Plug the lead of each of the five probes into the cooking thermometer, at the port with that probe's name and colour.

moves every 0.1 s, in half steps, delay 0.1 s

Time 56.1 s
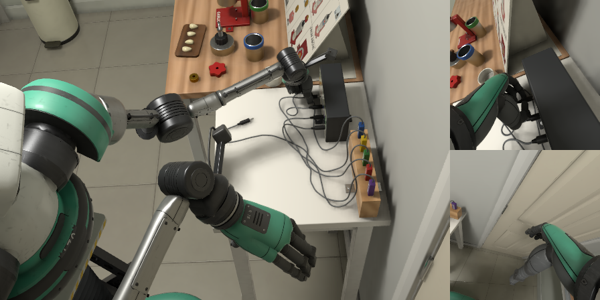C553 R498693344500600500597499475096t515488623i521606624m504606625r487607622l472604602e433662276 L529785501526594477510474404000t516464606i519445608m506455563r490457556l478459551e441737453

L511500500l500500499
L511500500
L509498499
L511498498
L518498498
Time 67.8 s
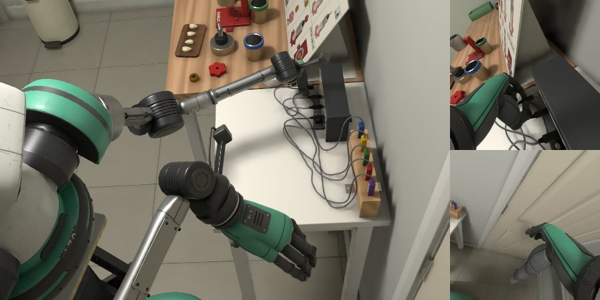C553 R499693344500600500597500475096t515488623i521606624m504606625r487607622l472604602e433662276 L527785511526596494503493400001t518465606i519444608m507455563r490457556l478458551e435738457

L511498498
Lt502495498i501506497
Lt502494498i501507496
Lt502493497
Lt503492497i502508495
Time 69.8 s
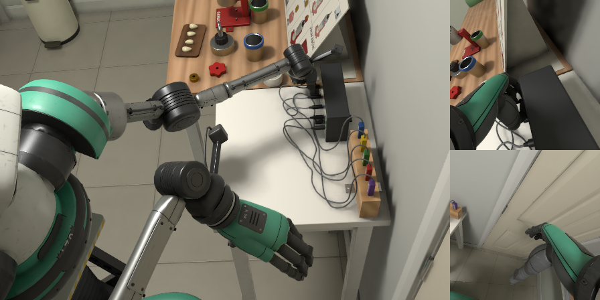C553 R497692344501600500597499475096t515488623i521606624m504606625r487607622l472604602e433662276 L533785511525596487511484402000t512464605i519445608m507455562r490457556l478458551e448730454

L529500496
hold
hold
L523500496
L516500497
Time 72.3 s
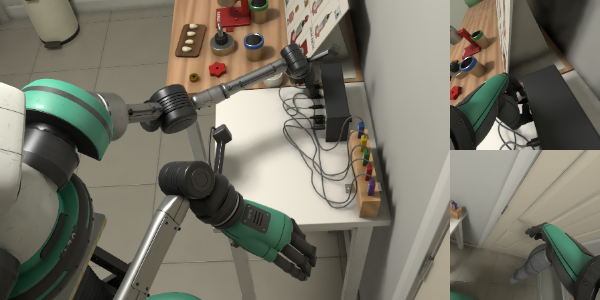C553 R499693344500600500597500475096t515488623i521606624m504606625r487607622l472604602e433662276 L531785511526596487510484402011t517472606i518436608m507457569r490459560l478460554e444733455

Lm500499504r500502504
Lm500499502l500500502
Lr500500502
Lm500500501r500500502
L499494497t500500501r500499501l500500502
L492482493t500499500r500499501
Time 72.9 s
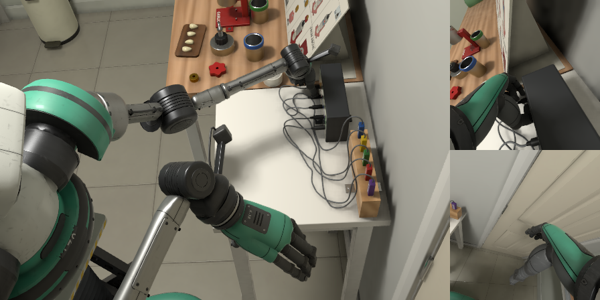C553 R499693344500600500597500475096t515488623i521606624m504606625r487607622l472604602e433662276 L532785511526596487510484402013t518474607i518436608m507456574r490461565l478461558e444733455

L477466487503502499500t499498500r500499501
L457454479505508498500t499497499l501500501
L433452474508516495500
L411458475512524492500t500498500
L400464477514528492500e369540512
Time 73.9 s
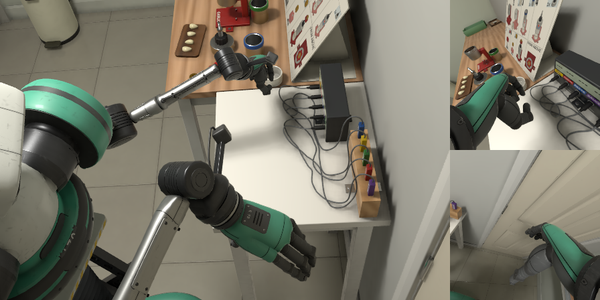C553 R498693344500600500597500475096t515488623i521606624m504606625r487607622l472604602e433662276 L500767502533594493480500402009t518470607i518436608m507456574r490460566l479461560e400748457

L498500499500502500500
hold
hold
hold
hold
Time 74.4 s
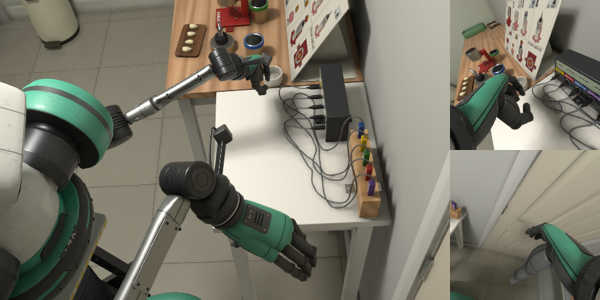C553 R499693344500600500597500475096t515488623i521606624m504606625r487607622l472604602e433662276 L499767501533594493479500402009t518470607i518436608m507456574r490460566l479461560e399748457

hold
hold
hold
hold
hold
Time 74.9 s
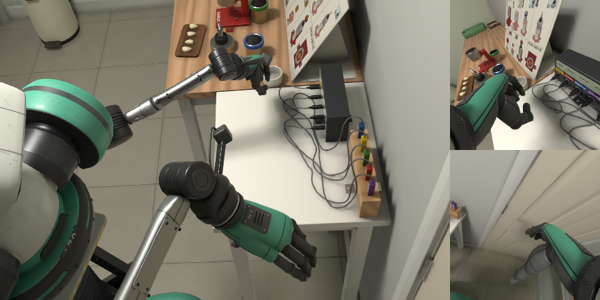C553 R499693344500600500597500475096t515488623i521606624m504606625r487607622l472604602e433662276 L499767501533594493479500402009t518470607i518436608m507456574r490460566l479461560e399748457

done
